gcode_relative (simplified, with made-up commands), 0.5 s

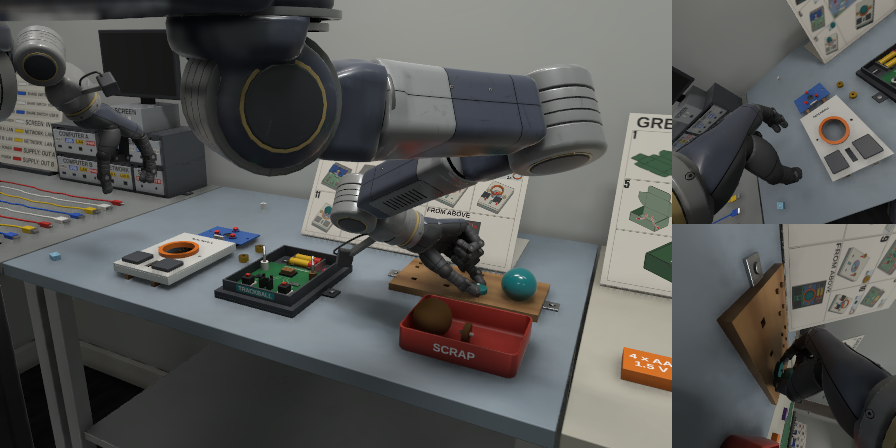R 516 -289 23, 2 -77 -64, 100 0 4, 12, tips 13 28 124, 15 65 125, 6 43 69, -10 40 61, -21 39 56. L 368 285 152, 0 0 -100, -100 0 0, 69, tips 15 -5 124, 24 -88 126, 6 -89 126, -10 -40 66, -21 -39 60. Base. Camera -270 -466 382, 83 45 -32, 48 -88 0

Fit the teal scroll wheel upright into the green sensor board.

T1 G91 G1 X-2.8 Y5.7 Z47.8 A1.8 B0.1 C0.1 S0.0
T1 M100 (thumb) -1.1 -4.6 1.0
T1 M100 (index) -1.4 4.5 1.7
T1 M100 (middle) 0.1 0.1 -3.1
T1 M100 (ring) 0.2 1.3 -3.1
T1 M100 (little) -0.9 0.6 -2.5
T2 G91 G1 X0.3 Y-0.2 Z-0.1 A0.0 B0.0 C0.0 S68.9
